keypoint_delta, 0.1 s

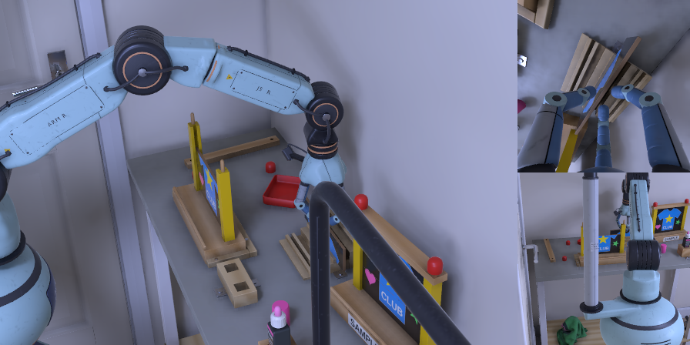R 81 1012 1451, 0 100 0, 95 0 32, 28, tips 0 -21 147, 19 11 146, -19 11 147. Base. Camera 1100, -3 53 85, 100 5 0

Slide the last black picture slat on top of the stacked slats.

R500513500508501503492500498t500505500i496498500m503499500 B500500500
